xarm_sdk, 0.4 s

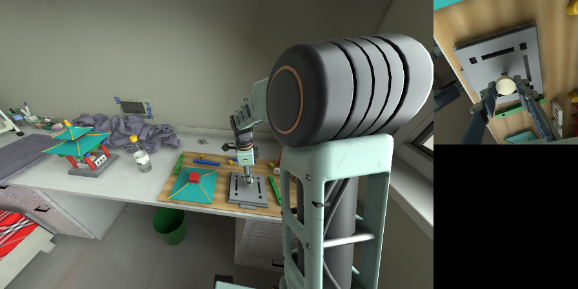R 450 73 84, -1 -21 -98, 100 0 -1, 36. Base. Camera 6 148 589, 79 12 -59, 15 -99 0
arm.set_servo_cartesian([450.0, 72.5, 84.3, -179.6, 12.3, 90.2])
arm.set_gripper_position(222)
base.move(0.0, 0.0, 0.0)

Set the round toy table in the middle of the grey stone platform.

arm.set_servo_cartesian([449.7, 72.6, 63.8, -179.7, 12.2, 90.1])
arm.set_gripper_position(162)
base.move(-0.1, 0.2, 0.0)
